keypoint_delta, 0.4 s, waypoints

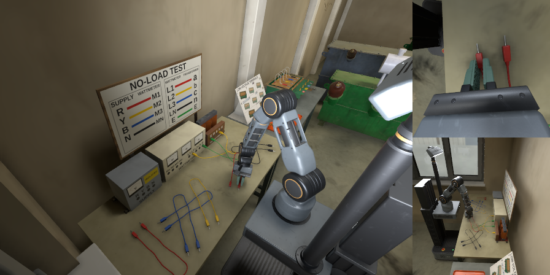R 198 851 692, -11 93 -36, -95 1 31, 11. Base. Camera 872, 1 62 78, 100 -2 0

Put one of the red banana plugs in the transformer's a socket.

R503442527473500507496499507 B500500500
